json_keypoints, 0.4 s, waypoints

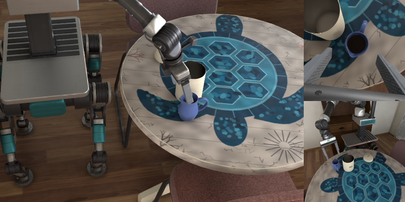R 505 495 868, -9 30 -95, 97 24 -2, 98. Camera 1593 123 1961, -68 17 -71, 19 98 5
{"arm": {"points": [516.7, 459.9, 982.4, 448.1, 481.5, 869.7, 562.7, 509.5, 867.0]}}

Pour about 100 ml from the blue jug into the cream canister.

{"arm": {"points": [524.0, 469.7, 961.5, 455.5, 485.8, 847.8, 566.0, 527.2, 848.3]}}
